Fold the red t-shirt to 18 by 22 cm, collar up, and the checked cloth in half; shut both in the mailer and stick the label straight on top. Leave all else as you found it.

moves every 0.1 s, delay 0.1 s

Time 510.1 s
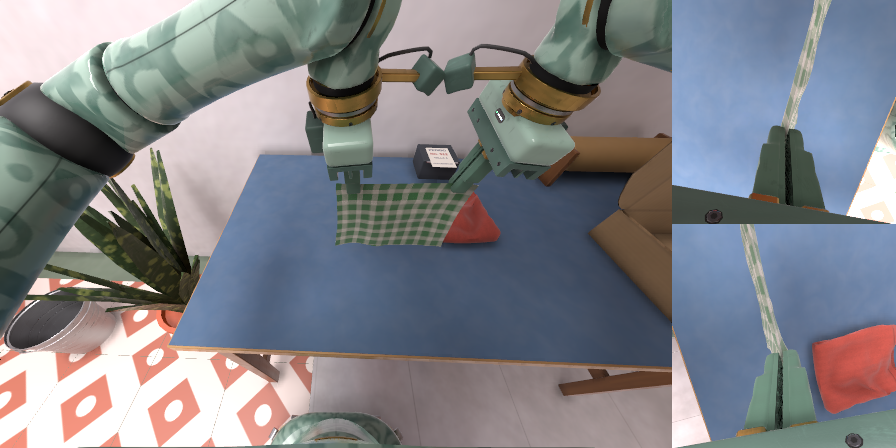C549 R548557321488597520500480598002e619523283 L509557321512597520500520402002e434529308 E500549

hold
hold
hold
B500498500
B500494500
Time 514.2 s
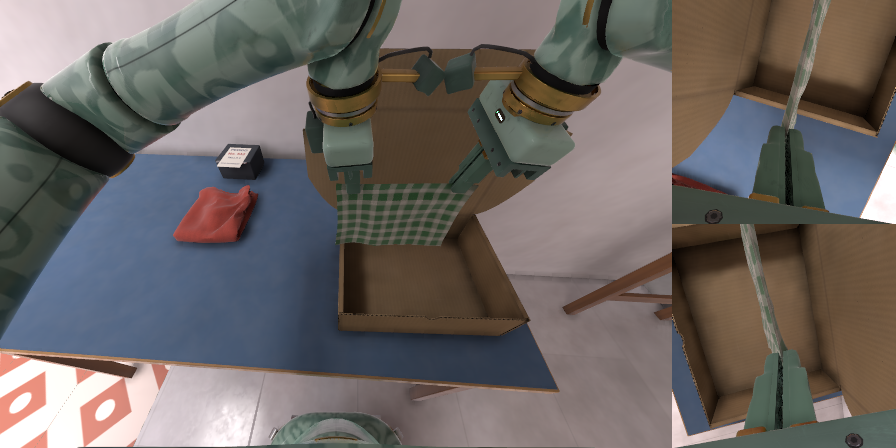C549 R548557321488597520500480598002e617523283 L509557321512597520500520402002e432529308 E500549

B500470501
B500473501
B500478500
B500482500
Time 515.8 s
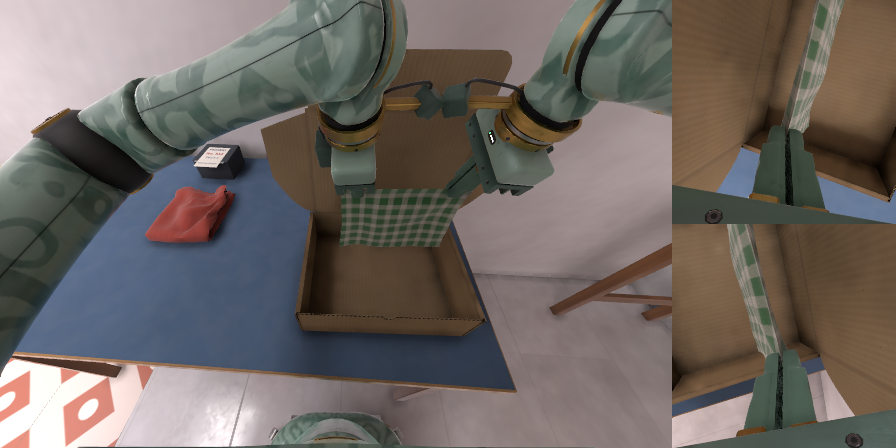C549 R550563325489594532501468595002e621528282 L512564326513594531498532405002e436535309 E500549

R503518511507501500500 L504518513508501500500
R502519512507501500500 L502519513507500499500e502527499
R501520512506500500500 L501520513506500499500e501528498
R501520514506500500500 L500520514505500500500e501527497
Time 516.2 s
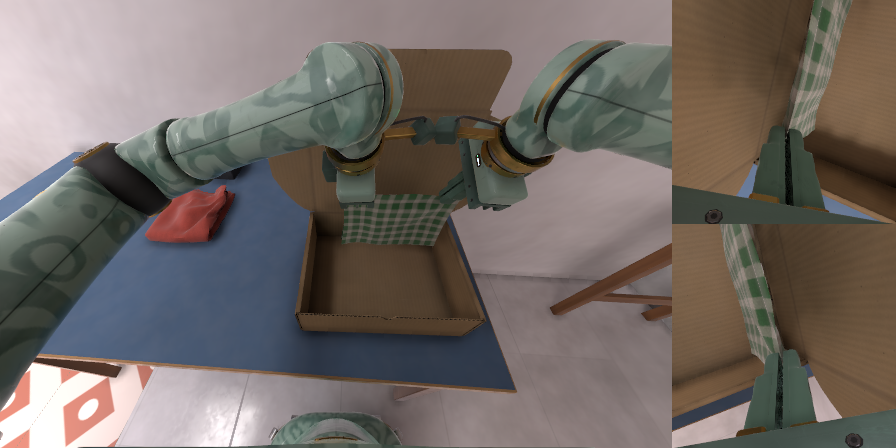C549 R551571330489591541502459591002e623535281 L513571331513591540498541409002e437544309 E500549

R500520515505500500500 L500520515505500500500
R500521514504500500500 L501521514505500500500
R500521511504500500500 L500521511504500500500
R500522504502500500500 L500522504
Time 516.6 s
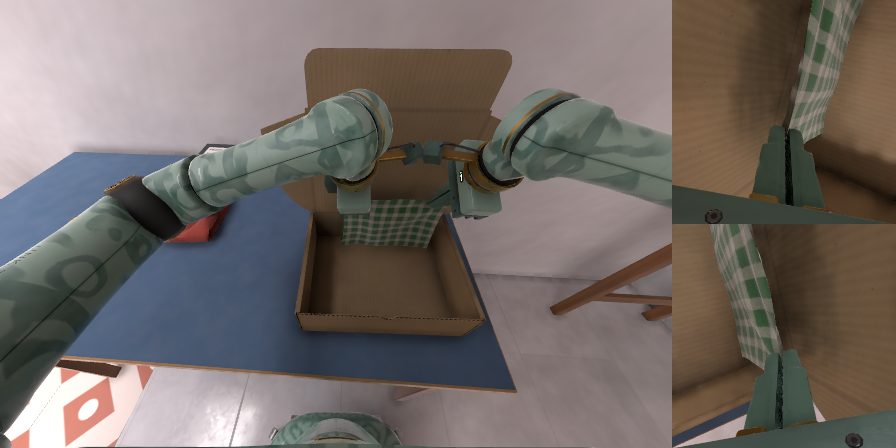C549 R551580336490588546502454589002e622541281 L513580337513588546497547412002e437555307 E500549

R500522496499500500500 L500522496499500499500
R499519489496500500500 L500519489496500500500
R499515485495500500500 L499516485494500500500
R500511483493500500500 L499512483493500500500
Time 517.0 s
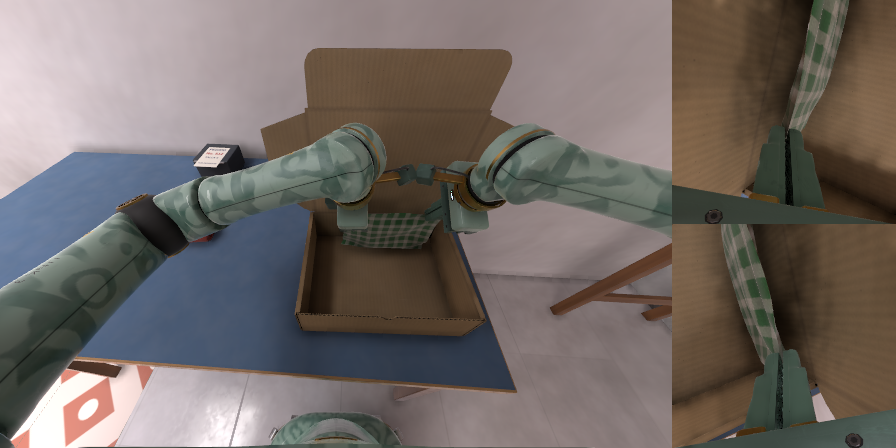C549 R551589334490589544502456590002e623546281 L513589335513589544497545411002e436562306 E500549

R500510481491500501500 L499510481491500500500
R499510481491500501500 L499509480491500501500e500503499
R499511481491500500500 L499510481491500501500
R500512481491500500500 L500513481491500500500
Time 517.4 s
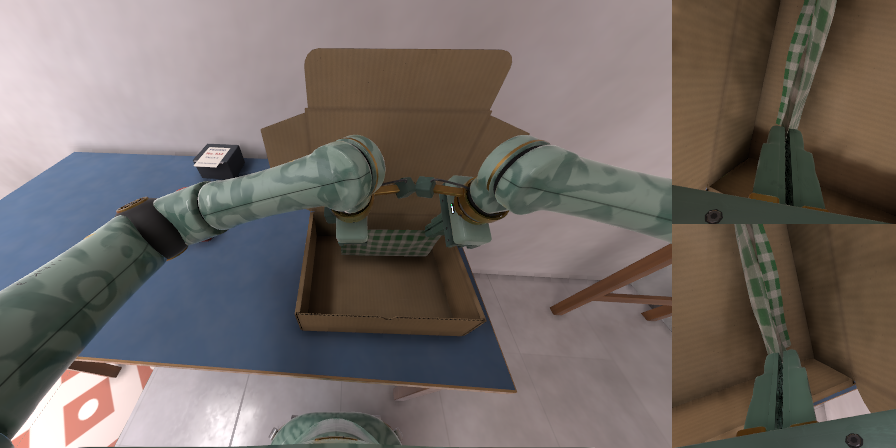C549 R551594327489593534503466594002e623547280 L513594328513593533497534406002e436563305 E500549

R499513481491500500500 L499514482491500500500
R499515481491500500500 L499515481491500500500
R499516482491500500500 L499515481492500500500
R500516482492500500500 L500516481492500501500
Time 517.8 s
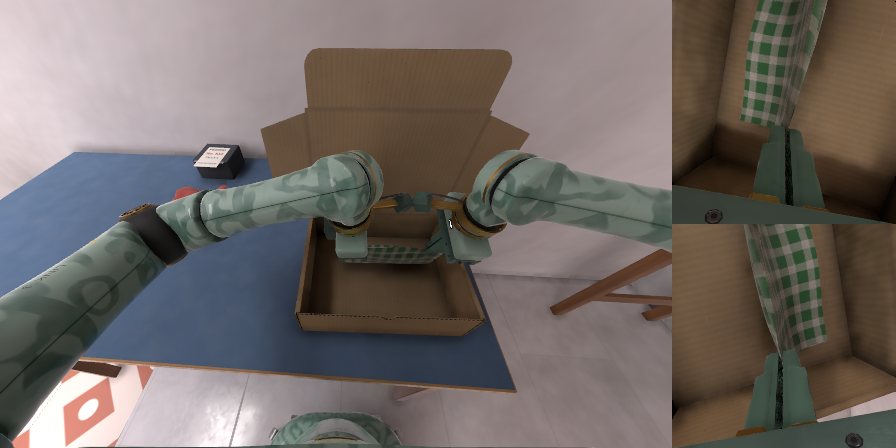C549 R550600319489597522503479598002e624548279 L513600320513597521497522402002e435566304 E500549

R500517481492500500500 L500517482491500501500
R499518481491500501500 L499518481491500500500
R499519482491500501500 L499518481492500500500e498516493
R499519482493500500500 L499519482493500500500
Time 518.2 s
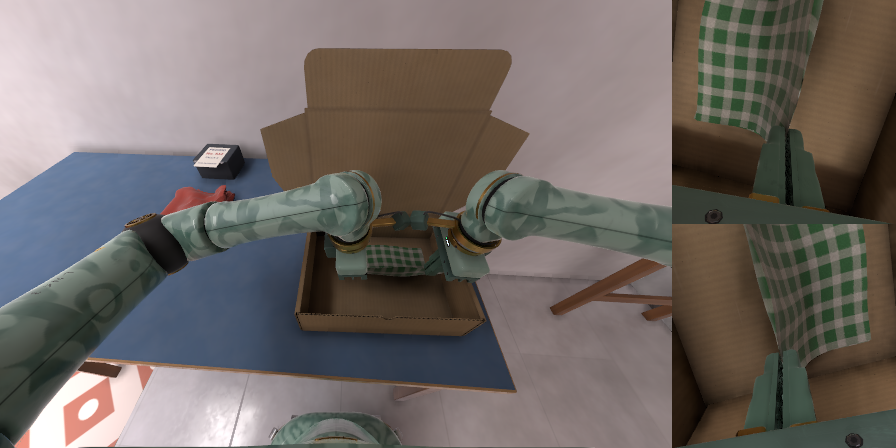C549 R550607312488599510503491600002e624550278 L512607312513599510497510401002e435569303 E500549

R499518483494500500500 L500519483494500500500
R499518484495500500500 L499518484495500500500
R499516487497500500500 L499516486496500500500
R500513489498500500500 L499513490
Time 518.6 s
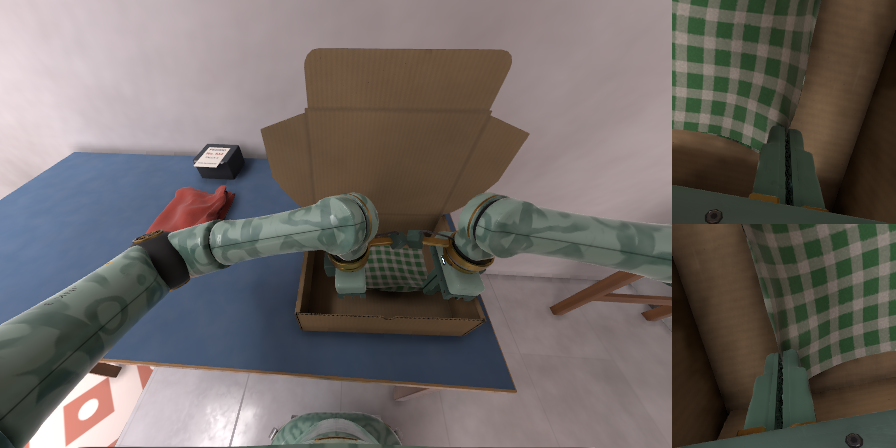C549 R550615305488599502503499600002e624554277 L512615306512599501497502400002e434576300 E500549

R500509492 L500509492
L500505496
R500501498
L500500500499500500500
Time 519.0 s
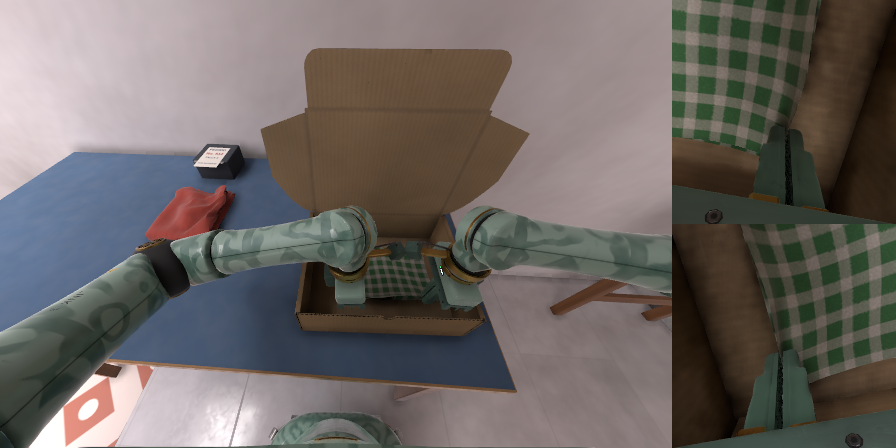C549 R550618302488599500503500600002e624556276 L512618303512599500497501400002e434579298 E500549

L500499499
hold
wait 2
R500500499500500500510 L500500499500500500510
R500501498500500500511 L500501498500500500511
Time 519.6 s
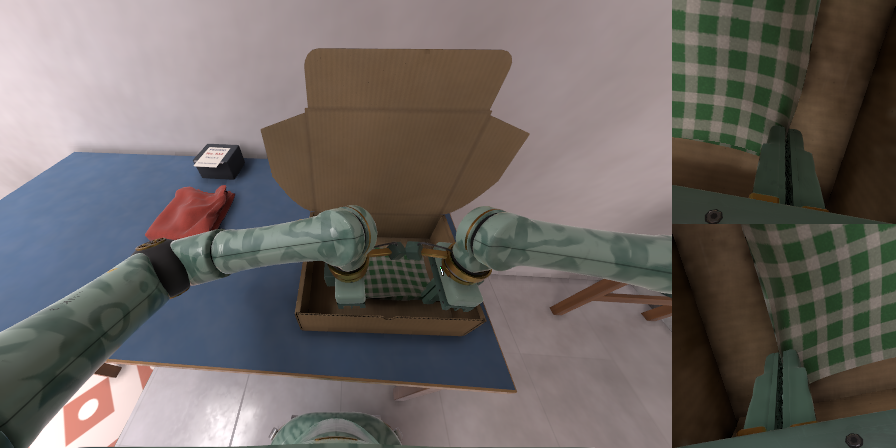C549 R550618302488599500503500600002e624556276 L512618303512599499497500400002e434579298 E500549

hold
R499501498500500500507 L499501498500500500507
R499501498 L499501498
R500501497 L500501497
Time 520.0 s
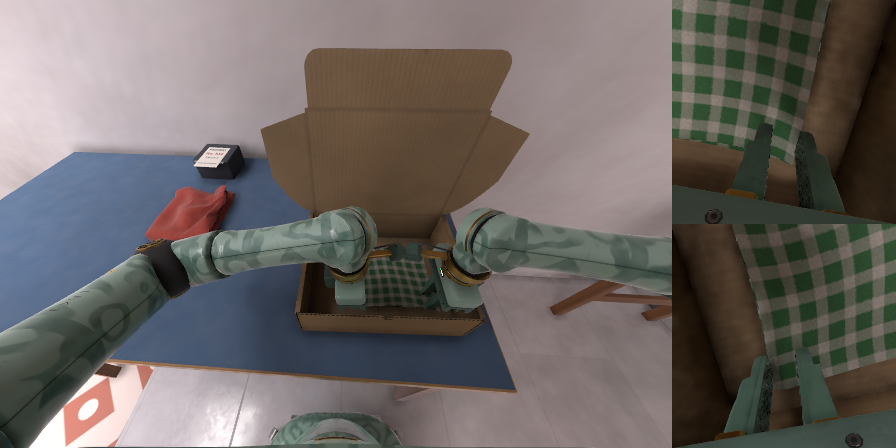C549 R550619302488599500503500600020e624556276 L512619303512599500498500400020e434579298 E500549

hold
R500499498 L500500497
R499499493 L499499493
R499499488 L499499488
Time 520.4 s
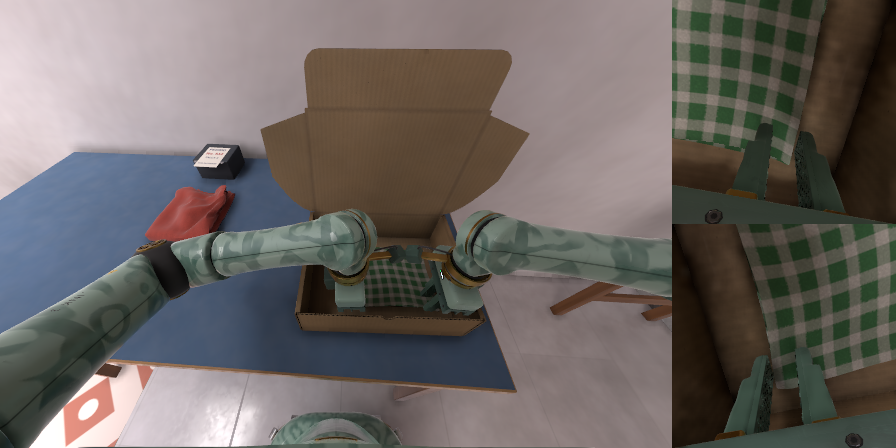C549 R550619301488599500503500600020e624556276 L512619302512599499498500400020e434579298 E500549

R500496488 L499495489
R501490493 L499490492
R500479497 L498480497e501487507
R499471499500500500507 L497471499500500501507e501479511
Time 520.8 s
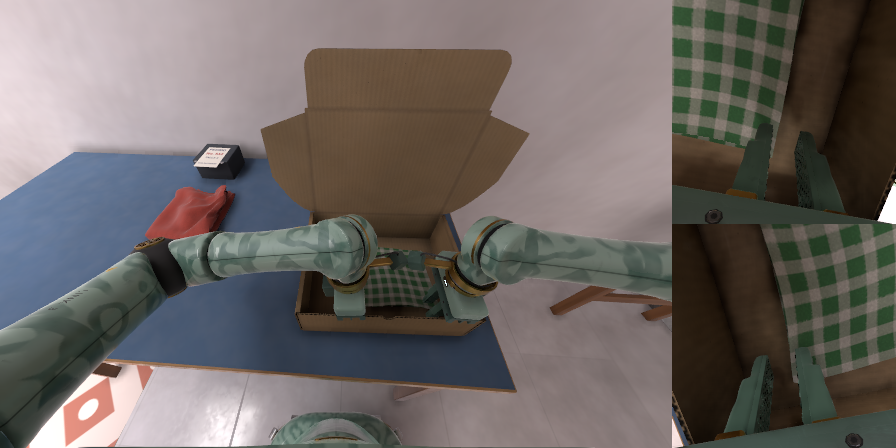C549 R550617297488599501503500600020e625556275 L512617298512599500498500400020e433578299 E500549

R499469500 L496468501500498501500
R500471502500500500509 L495470502500496501507
R500472504499499501500 L495472504499493500500
R499472505500499501505 L494473505498490500505
